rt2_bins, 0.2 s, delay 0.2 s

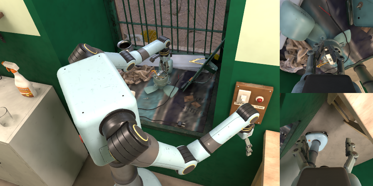R 517 -241 248, 0 0 -100, 0 -100 0, 104. L 534 492 135, 1 0 -100, -2 -100 0, 16. Camera -50 -677 1342, 21 65 -73, 90 -43 -12

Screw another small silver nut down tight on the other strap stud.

0 128 128 128 128 128 128 0 128 128 128 128 128 129 216
